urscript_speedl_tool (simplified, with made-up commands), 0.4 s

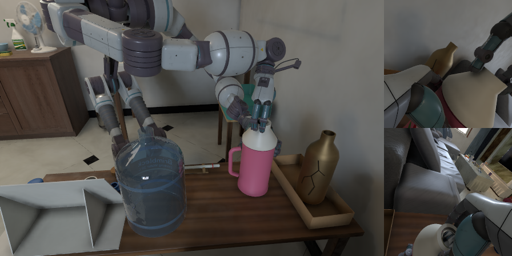R 243 389 708, 4 100 -1, -46 1 -89, 54, tips 21 19 153, 30 94 155, 6 94 154. L 249 511 726, -28 33 -90, -95 -1 30, 111, tips 21 9 153, 29 -122 155, 5 -122 155. Camera 696, -1 50 87, 100 2 0

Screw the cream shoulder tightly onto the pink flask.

right: speedl(in_tool([-0.002, 0.002, 0.000, -0.03, 0.00, 1.37]), a=5)
right: rq_move(171)
right: set_thumb([0.000, 0.000, 0.000])
right: set_index([0.000, 0.000, 0.000])
right: set_middle([0.000, 0.000, 0.000])
left: speedl(in_tool([0.000, 0.000, 0.000, 0.00, 0.00, 0.00]), a=5)
left: rq_move(50)
left: set_thumb([0.000, 0.000, 0.000])
left: set_index([0.000, 0.000, 0.000])
left: set_middle([0.000, 0.000, 0.000])
